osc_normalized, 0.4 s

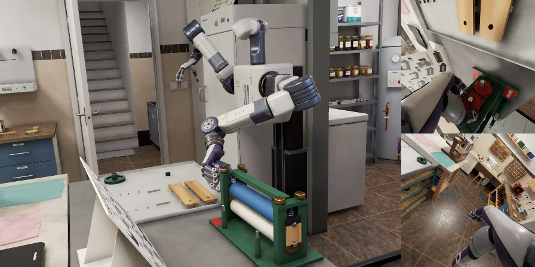R 193 -596 379, 0 0 -100, 100 0 0, 96, tips 15 -12 123, 21 106 124, 4 106 125, -13 107 122, -28 104 102. L 470 517 111, -28 86 -43, -87 -3 50, 26, tips 16 -17 124, 14 -72 125, 6 -45 63, -10 -43 56, -22 -42 51. Base. Camera 914 1488 501, -34 -92 -20, -93 36 -6

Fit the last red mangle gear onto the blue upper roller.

[0.000, 0.000, 0.000, 0.000, 0.000, 0.000, -1.00, 0.000, 0.000, 0.000, 0.000, 0.000, 0.000, 0.000, 0.000, 0.000, 0.000, 0.000, 0.000, 0.000, 0.000, 0.000, -0.001, 0.009, -0.003, 0.000, 0.000, 0.000, 0.73, -0.008, 0.140, 0.030, -0.019, -0.139, 0.037, 0.000, 0.000, 0.000, 0.000, 0.000, 0.000, 0.000, 0.000, 0.000, 0.000, 0.000, 0.000]
